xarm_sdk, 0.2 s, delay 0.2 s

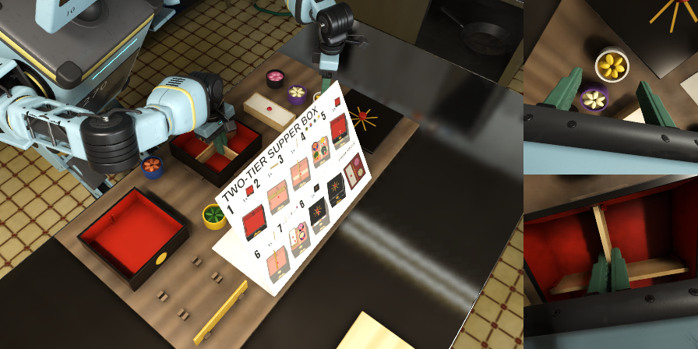R 447 29 43, 17 -3 -98, -17 -98 0, 4. L 611 335 108, 0 1 -100, 34 -94 -1, 74. Base. Camera 916 -600 1000, -28 51 -81, 88 48 0
right.set_servo_cartesian([446.9, 28.8, 42.9, -180.0, -10.1, -10.1])
right.set_gripper_position(31)
left.set_servo_cartesian([610.6, 334.8, 108.3, -179.4, -0.2, 20.1])
left.set_gripper_position(572)
base.move(0.0, 0.0, 0.0)

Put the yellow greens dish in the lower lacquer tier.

right.set_servo_cartesian([447.0, 28.8, 42.9, -180.0, -10.1, -10.1])
right.set_gripper_position(215)
left.set_servo_cartesian([610.9, 334.7, 108.2, -179.4, -0.2, 20.1])
